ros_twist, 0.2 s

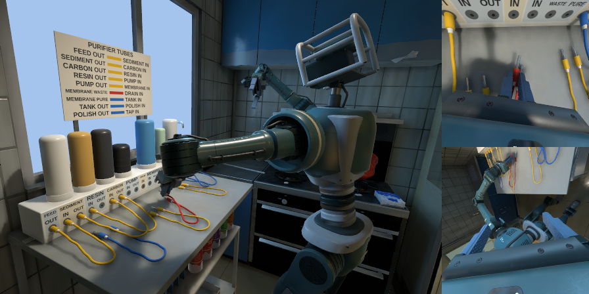R 451 -70 438, -32 65 -69, 35 -60 -72, 110. L 482 394 45, 49 6 -87, 12 -99 0, 12. Base. Camera -293 778 431, 74 -64 -22, -65 -76 4

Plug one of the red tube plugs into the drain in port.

right_twist: {linear: {x: 0.000, y: 0.000, z: 0.000}, angular: {x: 0.00, y: 0.00, z: 0.00}}
right_gripper: {position: 0.110}
left_twist: {linear: {x: 0.105, y: 0.021, z: 0.009}, angular: {x: 0.00, y: 0.00, z: 0.67}}
left_gripper: {position: 0.000}
cmd_vel: {linear: {x: 0.000, y: 0.000}, angular: {z: 0.00}}
